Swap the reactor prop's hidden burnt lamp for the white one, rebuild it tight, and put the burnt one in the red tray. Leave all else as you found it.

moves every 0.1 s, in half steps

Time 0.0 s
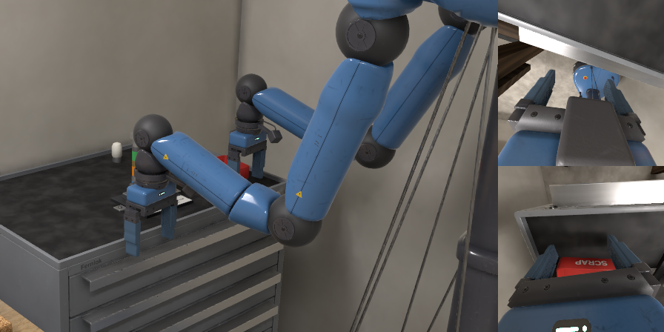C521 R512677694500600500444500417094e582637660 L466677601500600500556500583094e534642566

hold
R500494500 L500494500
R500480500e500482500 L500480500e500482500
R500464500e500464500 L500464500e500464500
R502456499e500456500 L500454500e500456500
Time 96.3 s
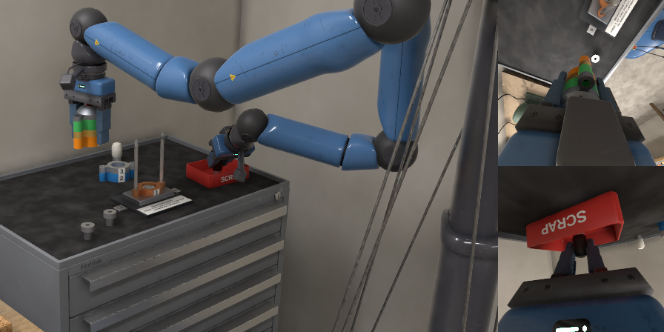C521 R493670708464564568411500454024e592634648 L430634633500600501589500454055e496589589

R500506500
hold
hold
R502500499500500500520
hold
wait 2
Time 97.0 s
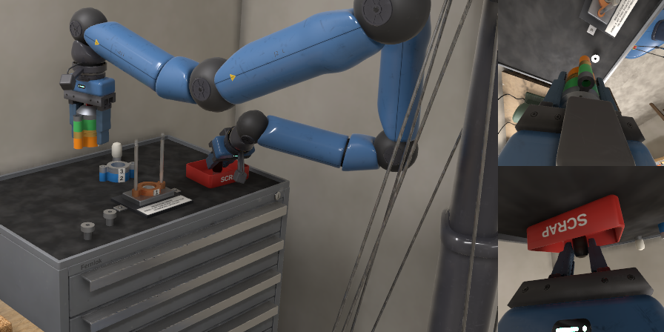C521 R493671708465564568411500454037e592634648 L430634633500600501589500454055e496589589

hold
hold
R500496500
R502482499
R501462497
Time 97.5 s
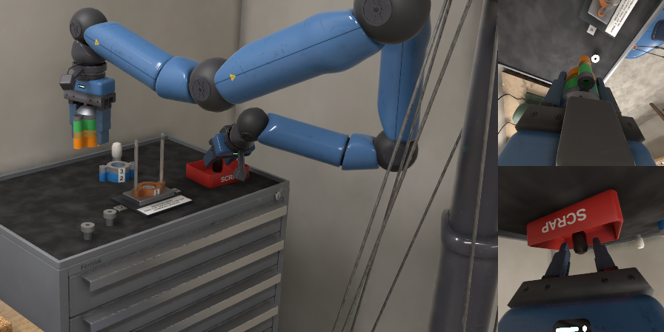C521 R493669708464564568411500454044e592634648 L430634633500600501589500454055e496589589

R495444496500498500500
R483434498500494500500
R451444507499486498500
R420458517499480498500
R406468520497476499500
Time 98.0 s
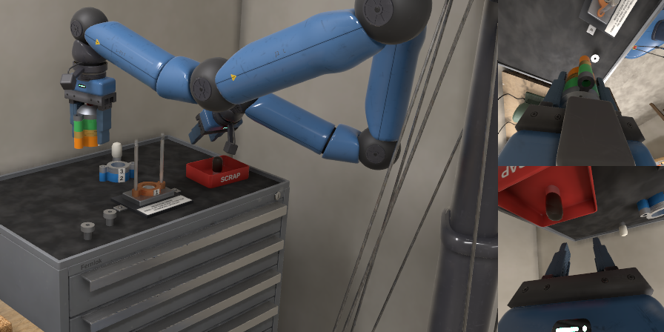C521 R481654710457565563417500443044e583635651 L430634632500600501589500454055e496589589

R402476521498474501500
R401486523500474500500
R403498522500474500500
R403512520501474502500
R407522518501474502500
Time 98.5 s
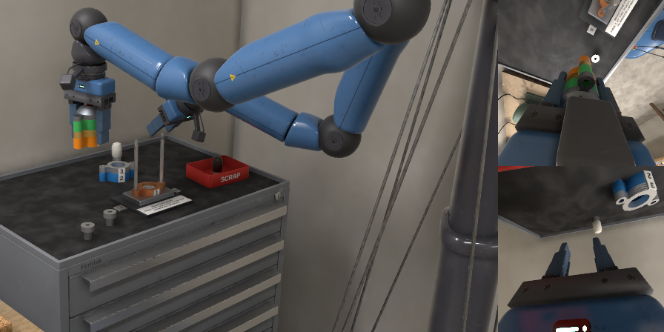C521 R456653715445565552432500427044e562632658 L430634633500600501589500454055e496589589

R413528517501476502500
R422532516501478502500
R441526513501484502500
R461516508501490502500
R483508503
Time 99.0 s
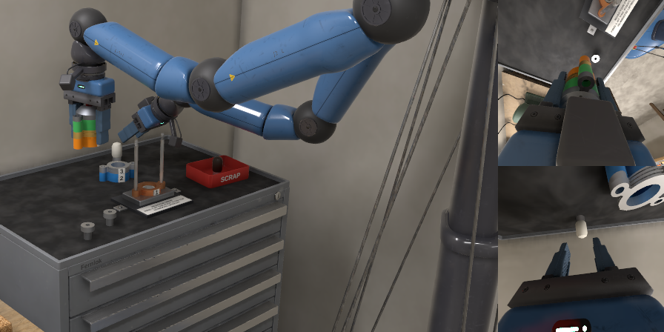C521 R436660720436564542446500416044e549626665 L430634633500600501589500454055e496589589

R499502498498498501500
hold
hold
hold
hold
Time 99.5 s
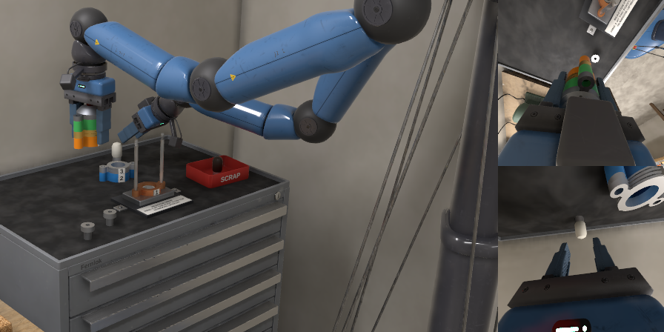C521 R436660719435564541446499416044e548626665 L430634633500600501589500454055e496589589

hold
R490514506
R477528513
R470536517
R469538518
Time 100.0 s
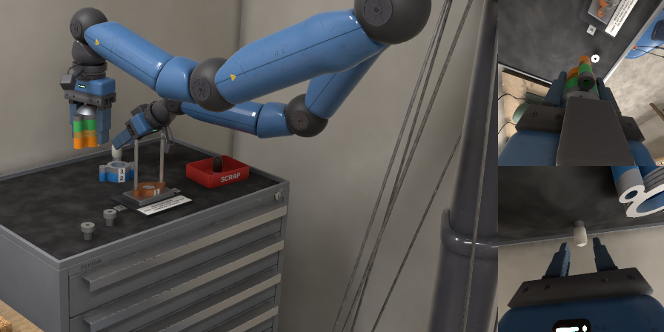C521 R431667722435564541446500416044e544624667 L430634633500600501589500454055e496589589

R470534517
R478526514
R489514509
hold
hold
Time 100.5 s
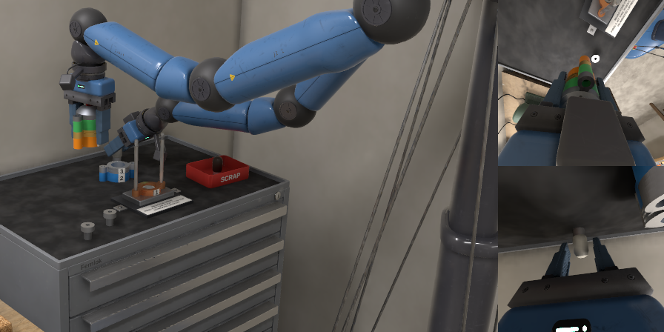C521 R427672725435564541446500416044e538619670 L430634633500600501589500454055e496589589

R503498498500500500460
R502500499500500500460
R500500500500500500460
R500498500500500500460
hold
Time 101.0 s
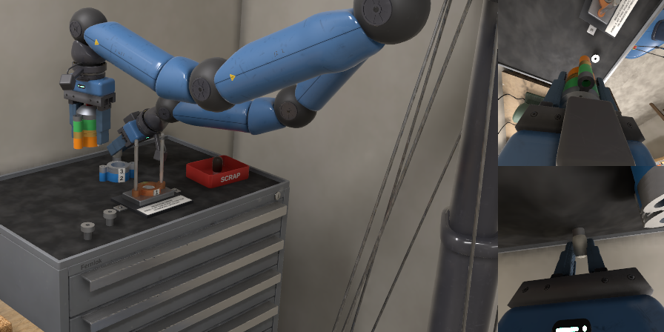C521 R427671725435564541446500416024e538620670 L430634633500600501589500454055e496589589

hold
hold
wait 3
R502480499
R511460496
R538456486500502500500
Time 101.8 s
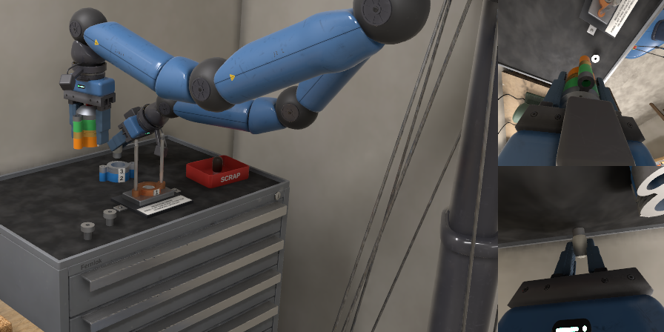C521 R428667725435564541446500416024e539621669 L430634633500600501589500454055e496589589

R569462475500504500500
R589466466500504500500
R597468457500504500500
R594472443500506500500
R585476432500508500500
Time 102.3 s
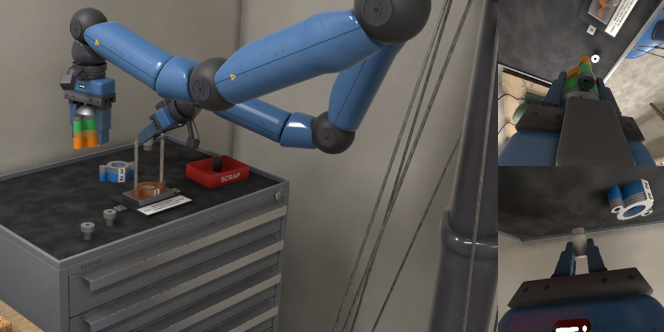C521 R451658714437565543443499418024e561631659 L430634633500600501589500454055e496589589

R575480421502508499500
R567482415502508499500
R562484410500506500500
R557486406500506500500
R551488403500508500500
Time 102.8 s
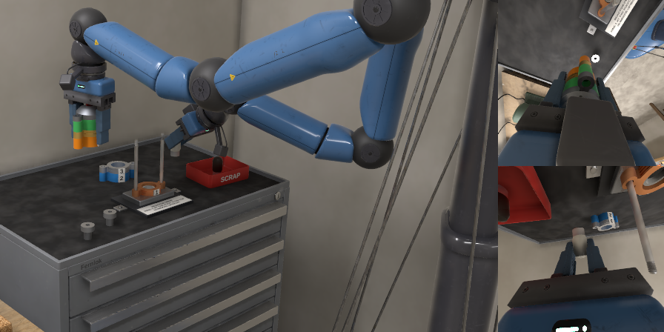C521 R469653690440564548438500422024e581635651 L430634632500600501589500454055e496589589

R545490399500508500500
R528496395500506500500
R508504392500506500500
R478516403
R451526420500502500500
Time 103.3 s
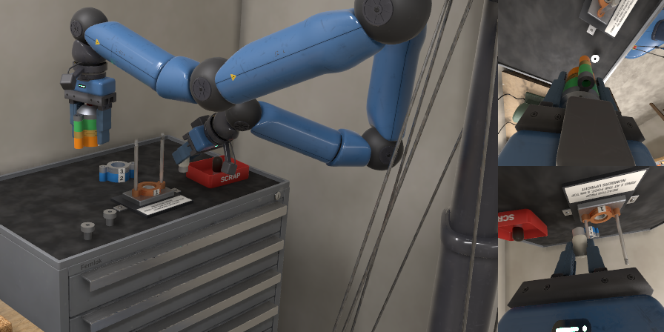C521 R475653665443564552433500426024e582635650 L430634633500600501589500454055e496589589

R439526456
R440520495498500501500
R448516522
R457514533
R471514530
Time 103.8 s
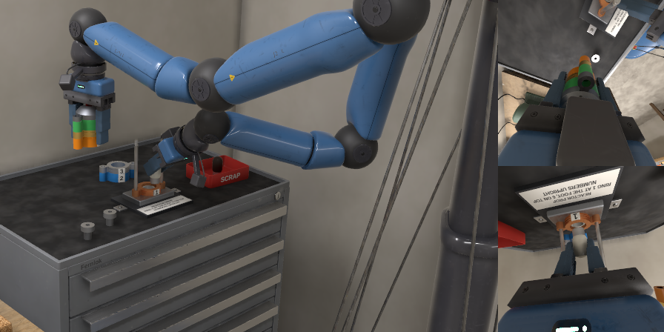C521 R459659661444564552432500426024e569633647 L430634632500600501589500454055e496589589

R483516519
R492510507
R498502501
hold
hold
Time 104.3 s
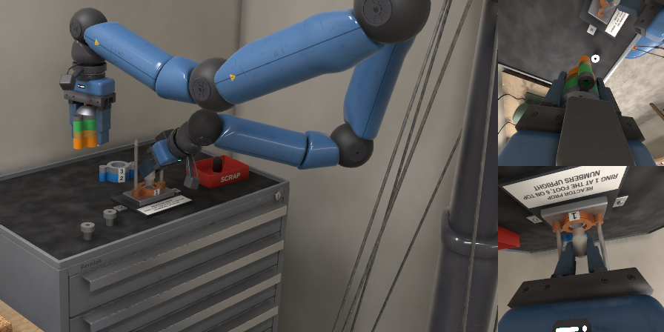C521 R456661664443564552432500426024e567633648 L430634633500600501589500454055e496589589

hold
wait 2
R500502500
R500504500
R500506500
R500508500
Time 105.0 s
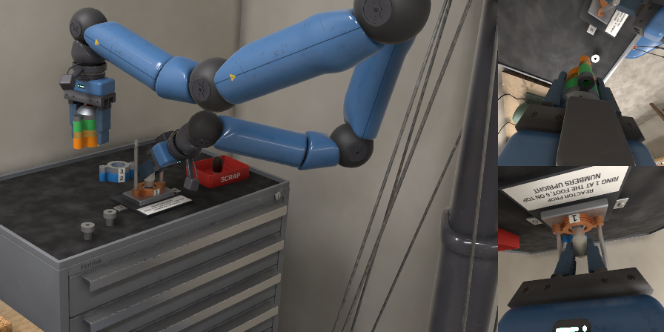C521 R456663664443564552433500426024e567633648 L430634633500600501589500454055e496589589

R500510500
R500510500
R500508500
R502508499
R502510499
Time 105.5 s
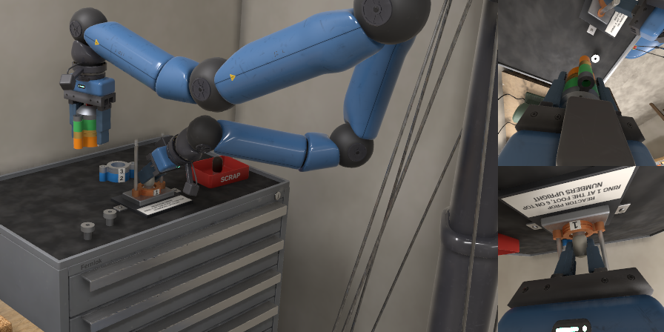C521 R456665664443564552432500426024e568633648 L430634633500600501589500454055e496589589

R502510499
R502510499
R502514499
R502520499
R502522499
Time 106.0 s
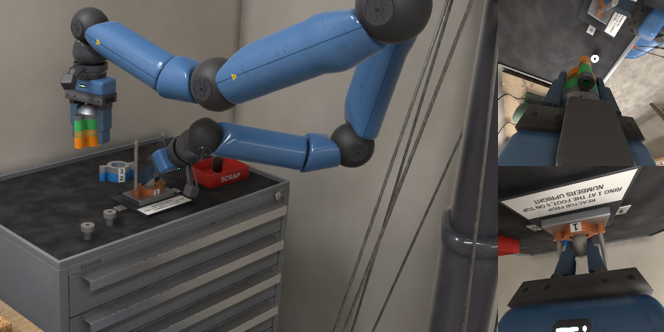C521 R456666665443563552432500426024e568633648 L430634633500600501589500454055e496589589

R502526499
R497502499500500500500
R500502500499500498500
hold
hold
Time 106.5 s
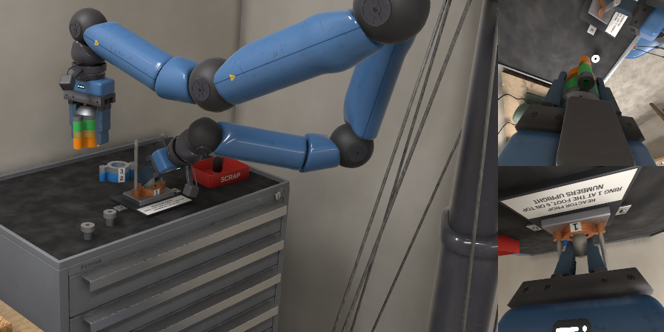C521 R456666665443564552432500426024e568633648 L430634633500600501589500454055e496589589

hold
hold
R501502497499500498500
hold
R501500497
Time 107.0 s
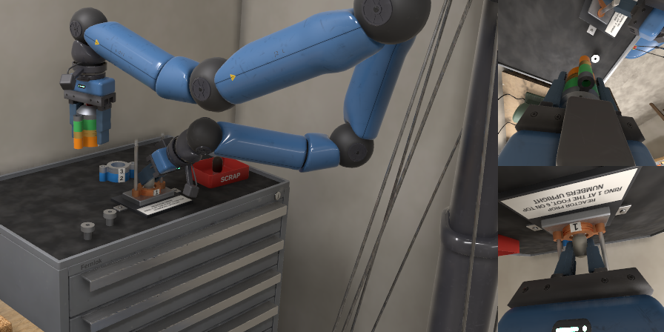C521 R456666665443564552432500426024e568633648 L430634633500600501589500454055e496589589

R501498497
hold
hold
hold
R501498497499500498510
R501498497499500498509
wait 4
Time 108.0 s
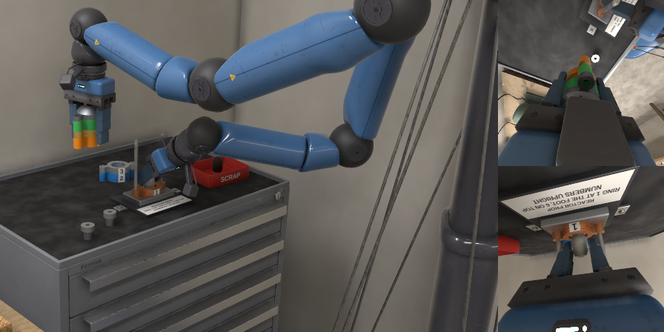C521 R455666664444564552432500426033e567633647 L430634632500600501589500454055e496589589

R509496495
R522492483
R538488470500500500539
R552484462498500501500
R564484480492502507500
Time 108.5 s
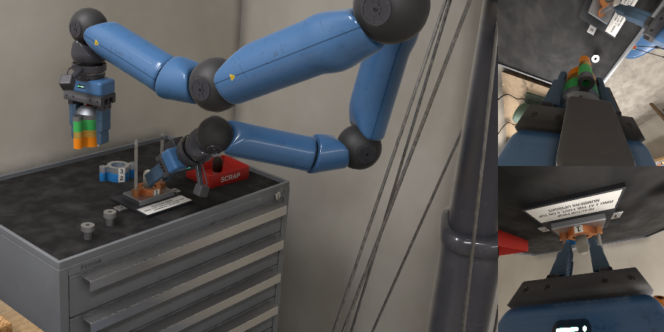C521 R461664660444564552432500426034e573634648 L430634633500600501589500454055e496589589

R574488518486506512500
R577492551476510518500
R570492568465514524500
R548494569454518528500
R513498564441522533500
